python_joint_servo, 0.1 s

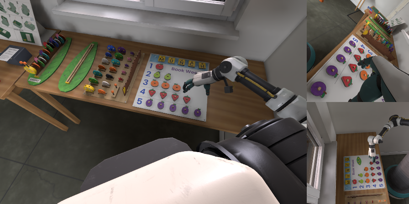R joints -13 62 107 87 -59 -51, 358 -385 876, 0 -1 -100, 54 84 -1, 96, tips 15 -12 123, 23 106 124, 6 107 125, -10 41 66, -22 39 60. Torso joints 411. Base. Camera 56 -30 1497, 46 -18 -87, -36 -93 0
arm.servo_j([-0.225, 1.077, 1.861, 1.516, -1.033, -0.897])
arm.gripper.move(0.096)
arm.move_thumb(0.015, -0.012, 0.123)
arm.move_index(0.023, 0.106, 0.124)
arm.move_middle(0.006, 0.107, 0.125)
arm.move_ring(-0.010, 0.041, 0.066)
arm.move_little(-0.022, 0.039, 0.060)
torso.move(0.411)
base.move(0.000, 0.000, 0.000)

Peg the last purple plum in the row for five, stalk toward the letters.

finish()
